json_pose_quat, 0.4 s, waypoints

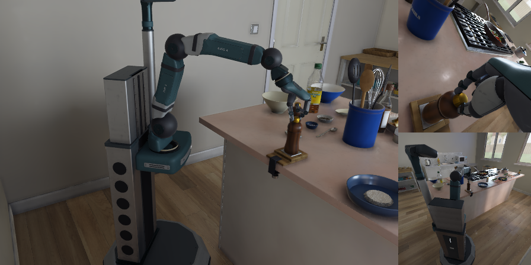R 593 -67 161, 0 0 -100, 99 -15 0, 3, tips 3 32 124, 25 57 125, 7 44 70. Base. Camera 457 -1208 578, -18 90 -41, 98 20 2
{"arm": {"position": [0.593, -0.067, 0.161], "rotation": [0.000, 0.759, 0.651, 0.001], "gripper": 0.003, "thumb": [0.003, 0.032, 0.124], "index": [0.025, 0.057, 0.125], "middle": [0.007, 0.044, 0.070]}, "base": [0.000, 0.000, 0.000]}

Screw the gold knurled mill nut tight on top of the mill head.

{"arm": {"position": [0.593, -0.068, 0.162], "gripper": 0.000, "thumb": [0.019, 0.043, 0.121], "index": [0.018, 0.048, 0.121]}}
